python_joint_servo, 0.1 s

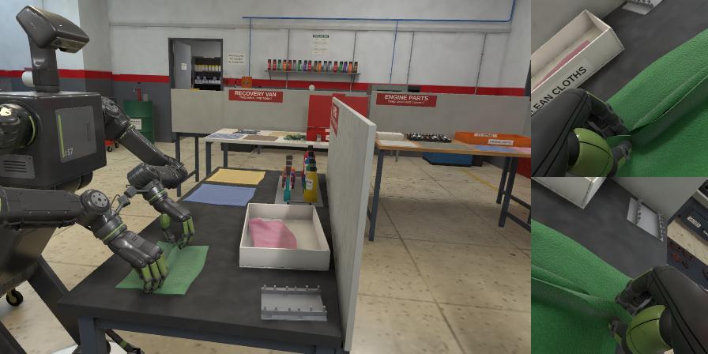R joints 64 68 -96 130 -159 60 -93, 408 -229 15, 6 9 -99, 100 -3 6, 2, tips 17 45 120, 21 62 125, 5 61 124, -12 58 122, -28 60 109. L joints 44 19 -77 118 9 -95 82, 393 -22 16, 5 -10 -99, -100 2 -6, 5, tips 17 -43 121, 21 -61 125, 4 -64 125, -12 -58 122, -28 -60 109. Torso joints 438. Base. Camera 763 -944 481, -12 96 -25, 99 13 4
right.servo_j([1.118, 1.181, -1.677, 2.261, -2.779, 1.040, -1.628])
right.gripper.move(0.002)
right.move_thumb(0.017, 0.045, 0.120)
right.move_index(0.021, 0.062, 0.125)
right.move_middle(0.005, 0.061, 0.124)
right.move_ring(-0.012, 0.058, 0.122)
right.move_little(-0.028, 0.060, 0.109)
left.servo_j([0.769, 0.324, -1.345, 2.062, 0.154, -1.665, 1.429])
left.gripper.move(0.005)
left.move_thumb(0.017, -0.043, 0.121)
left.move_index(0.021, -0.061, 0.125)
left.move_middle(0.004, -0.064, 0.125)
left.move_ring(-0.012, -0.058, 0.122)
left.move_little(-0.028, -0.060, 0.109)
torso.move(0.438)
base.move(0.000, 0.000, 0.000)

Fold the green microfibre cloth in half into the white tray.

right.servo_j([1.111, 1.180, -1.680, 2.258, -2.785, 1.034, -1.623])
right.gripper.move(0.000)
right.move_thumb(0.018, 0.062, 0.112)
right.move_index(0.020, 0.046, 0.119)
right.move_middle(0.004, 0.053, 0.121)
right.move_ring(-0.012, 0.056, 0.122)
right.move_little(-0.028, 0.059, 0.109)
left.servo_j([0.765, 0.325, -1.348, 2.056, 0.158, -1.660, 1.429])
left.gripper.move(0.000)
left.move_thumb(0.018, -0.062, 0.112)
left.move_index(0.020, -0.047, 0.120)
left.move_middle(0.004, -0.053, 0.121)
left.move_little(-0.028, -0.059, 0.109)
